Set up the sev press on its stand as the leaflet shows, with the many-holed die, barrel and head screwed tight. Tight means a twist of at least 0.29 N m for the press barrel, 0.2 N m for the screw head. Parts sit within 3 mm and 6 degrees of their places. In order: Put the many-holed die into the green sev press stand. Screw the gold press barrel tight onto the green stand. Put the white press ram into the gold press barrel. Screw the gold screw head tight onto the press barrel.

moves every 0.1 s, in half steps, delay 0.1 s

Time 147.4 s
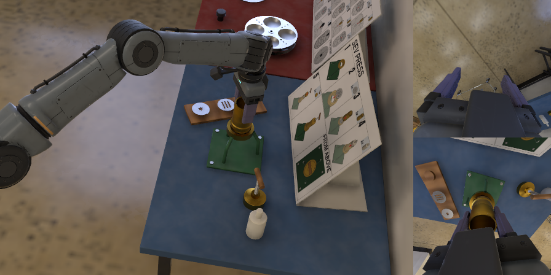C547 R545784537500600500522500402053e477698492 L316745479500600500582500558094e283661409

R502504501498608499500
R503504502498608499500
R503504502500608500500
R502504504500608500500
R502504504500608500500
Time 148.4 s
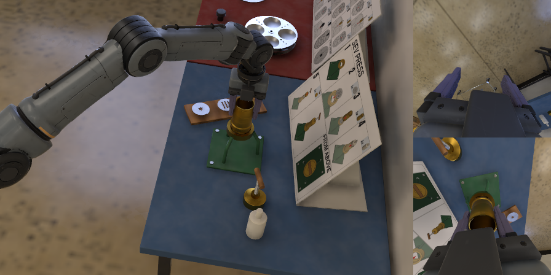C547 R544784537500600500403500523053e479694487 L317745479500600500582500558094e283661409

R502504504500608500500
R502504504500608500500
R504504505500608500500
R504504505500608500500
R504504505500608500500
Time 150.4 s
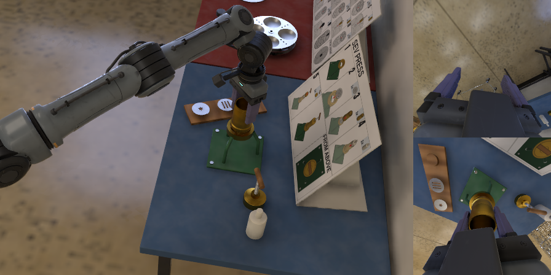C547 R545785537500600500554500416053e483712491 L316745479500600500582500558094e283661409

hold
R503506502499500502515
R503506502499500502511e500498500
R503506502500500500500e502498497
hold
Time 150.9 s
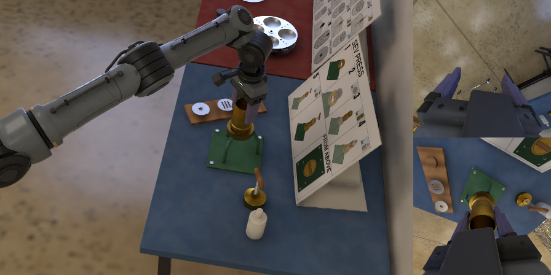C547 R545785537500600500553500415053e483711491 L316745479500600500582500558094e283661409

hold
R500504500
R498500499500476500500
R499500502500432500500
R501498503500404500500
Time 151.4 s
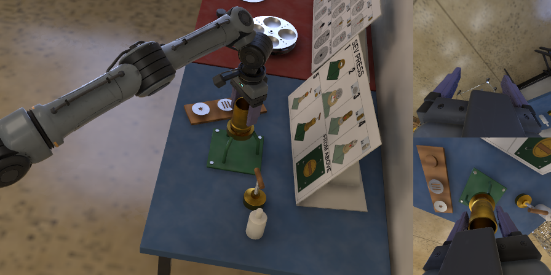C547 R545786538500600500555500416064e483711490 L317745479500600500582500558094e283661409

R500500500500396500500
R500500500500394500500
R500500500500394500500
R500498500500394500500
R499498502502394501500
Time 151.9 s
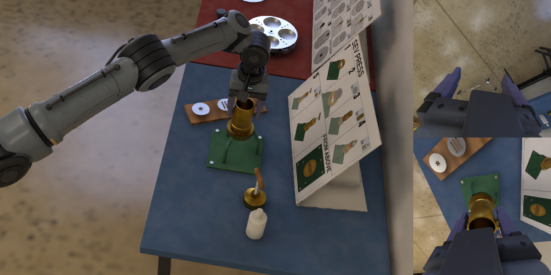C547 R545786538500600500600500492064e483704487 L317745479500600500582500558094e283661409

R500500500500394500500
R501500498500394500500
R500500500500394500500
R500498500500396500500
R500500500500396500500
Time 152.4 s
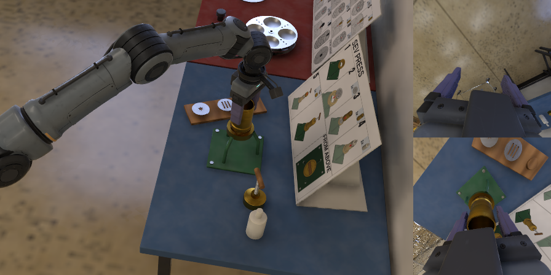C547 R545785538500600500559500581064e481698486 L317745479500600500582500558094e283661409

R500500500502394501500
R500500500502394501500
R500500500500394500500
R500500500500396500500
R500498500500396500500
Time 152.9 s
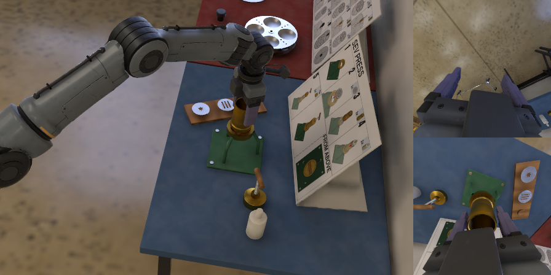C547 R545785538500600500454500589064e479695488 L317745479500600500582500558094e283661409

R500498500502394501500
R500500500502394501500
R500500500500394500500
R500500500500396500500e499520516
R500500500499396502500
